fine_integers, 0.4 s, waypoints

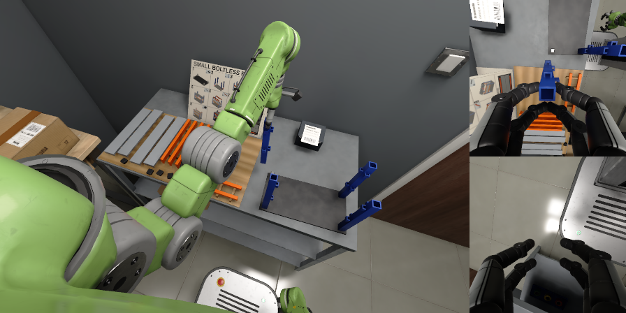R 158 -220 516, -1 -21 -98, -31 93 -19, 40, tips 18 -28 147, 18 28 147, -18 28 147, -18 -28 147. L 594 99 1135, -1 3 -100, -100 -4 1, 17, tips 18 16 146, 18 -17 146, -18 -5 146, -18 5 146. Base. Head 20 55. Camera 101 24 1624, 54 20 -82, 34 -94 0
15797,-22036,51647,4860,-30443,3147,3965,1842,-2787,14667,1842,2778,14691,-1842,2778,14691,-1842,-2778,14691,59434,9865,113455,-22571,21706,407,1689,1837,1558,14571,1842,-1732,14573,-1842,-479,14580,-1842,472,14595,0,0,0,3479,9582

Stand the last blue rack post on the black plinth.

15752,-22021,51661,4858,-30444,3138,4041,1842,-2779,14678,1842,2772,14676,-1842,2772,14676,-1842,-2773,14676,57789,4497,114143,-22548,21505,540,144,1838,-611,13440,1842,1415,12955,-1842,2779,12331,-1842,-2809,12343,-6,6,1,3475,9581
